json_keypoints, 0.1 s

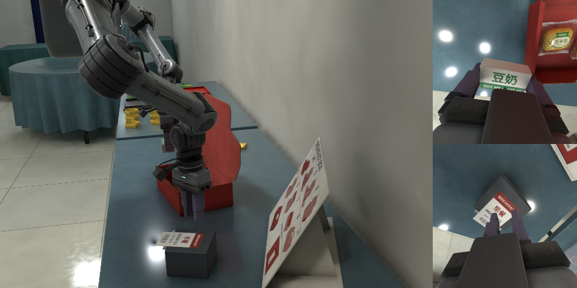R 262 -330 931, 1 1 -100, 64 -77 0, 26. L 203 320 920, 0 0 -100, 3 -100 0, 85. Base. Camera 222 -1498 1479, 9 95 -30, 99 -10 -4
{"right": {"points": [259.9, -331.1, 1050.8, 246.8, -312.5, 930.8, 276.3, -348.0, 930.9]}, "left": {"points": [202.8, 319.6, 1040.3, 204.1, 267.2, 920.3, 201.3, 372.0, 920.4]}, "base": [0.0, 0.0, 0.000]}

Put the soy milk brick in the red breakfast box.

{"right": {"points": [260.0, -331.0, 1050.9, 246.9, -312.3, 930.9, 276.4, -347.8, 931.0]}, "left": {"points": [207.4, 270.1, 1038.8, 213.8, 219.6, 918.8, 201.0, 320.9, 918.9]}, "base": [-0.1, 0.0, 0.000]}
